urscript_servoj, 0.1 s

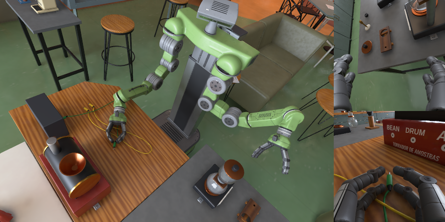R joints -8 -13 58 62 66 -62 57, 650 34 27, 65 70 -31, 73 -68 -1, 12, tips 18 -14 147, 18 14 147, -18 15 147, -18 -15 147. L joints 99 -2 79 66 162 156 119, 184 650 175, 64 31 -70, -12 -86 -49, 126, tips 18 74 147, 18 -74 147, -18 -74 147, -18 74 147. Torso joints 516. Base. Camera 917 476 942, -53 -36 -77, -72 67 19
servoj([-0.1358, -0.2182, 1.0159, 1.0807, 1.1527, -1.0746, 1.0029]) # right
rq_move(230) # right
set_thumb([0.018, -0.014, 0.147]) # right
set_index([0.018, 0.014, 0.147]) # right
set_middle([-0.018, 0.015, 0.147]) # right
set_ring([-0.018, -0.015, 0.147]) # right
servoj([1.7251, -0.0375, 1.3719, 1.1602, 2.8348, 2.7223, 2.0846]) # left
rq_move(0) # left
set_thumb([0.018, 0.074, 0.147]) # left
set_index([0.018, -0.074, 0.147]) # left
set_middle([-0.018, -0.074, 0.147]) # left
set_ring([-0.018, 0.074, 0.147]) # left
set_torso([0.516])
set_base([0.000, 0.000, 0.0000])

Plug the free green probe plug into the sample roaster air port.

servoj([-0.1362, -0.2166, 1.0131, 1.0779, 1.1524, -1.0732, 1.0014]) # right
rq_move(248) # right
set_thumb([0.018, -0.009, 0.147]) # right
set_index([0.018, 0.009, 0.147]) # right
set_middle([-0.018, 0.010, 0.147]) # right
set_ring([-0.018, -0.009, 0.147]) # right
servoj([1.7239, -0.0371, 1.3724, 1.1597, 2.8336, 2.7223, 2.0849]) # left
set_base([0.000, 0.000, 0.0001])
